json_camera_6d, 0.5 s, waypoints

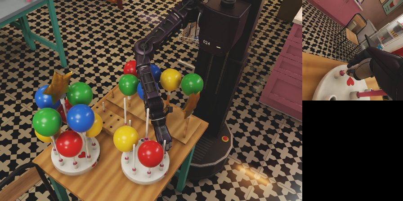R 60 207 1306, -5 77 64, 44 59 -68, 1, tips 13 32 104, 19 46 105, 5 45 105, -8 35 51, -18 34 46. Base. Camera 1204, 4 -67 -74
{"arm": {"position": [0.060, 0.207, 1.306], "rotation": [0.896, -0.244, 0.370, 0.440, 0.590, -0.677], "gripper": 0.001, "thumb": [0.013, 0.032, 0.104], "index": [0.019, 0.046, 0.105], "middle": [0.005, 0.045, 0.105], "ring": [-0.008, 0.035, 0.051], "little": [-0.018, 0.034, 0.046]}, "base": [0.000, 0.000, 0.000]}

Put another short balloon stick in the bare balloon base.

{"arm": {"position": [0.060, 0.208, 1.307], "rotation": [0.896, -0.245, 0.369, 0.440, 0.591, -0.676], "gripper": 0.017, "thumb": [0.012, 0.024, 0.104], "index": [0.019, 0.054, 0.105], "middle": [0.005, 0.055, 0.105], "ring": [-0.008, 0.034, 0.054], "little": [-0.018, 0.034, 0.047]}, "base": [0.000, 0.000, 0.000]}
